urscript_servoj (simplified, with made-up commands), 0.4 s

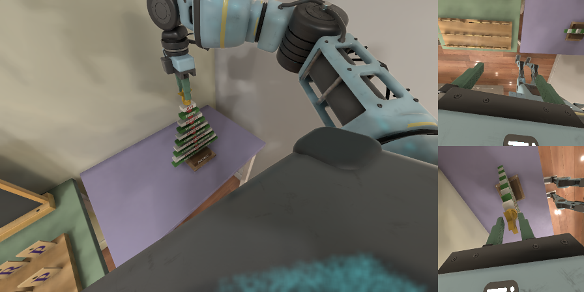R joints 126 28 -97 73 104 -95 -46, 578 -191 350, -1 0 -100, -100 0 1, 30. L joints 12 140 36 87 142 -107 26, 371 344 609, 0 0 -100, 0 -100 0, 110. Torso joints 462. Base. Head -33 50. Camera 142 -42 614, 53 -35 -77, -55 -84 0
right: servoj([2.1970, 0.4948, -1.6936, 1.2693, 1.8140, -1.6610, -0.8042])
right: rq_move(185)
left: servoj([0.2015, 2.4507, 0.6246, 1.5100, 2.4701, -1.8742, 0.4476])
left: rq_move(0)
set_torso([0.462])
set_base([0.000, 0.000, 0.0000])
set_head([-0.5797, 0.8812])

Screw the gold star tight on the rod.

right: servoj([2.1969, 0.4949, -1.6927, 1.2694, 1.8136, -1.6615, -0.8040])
right: rq_move(254)
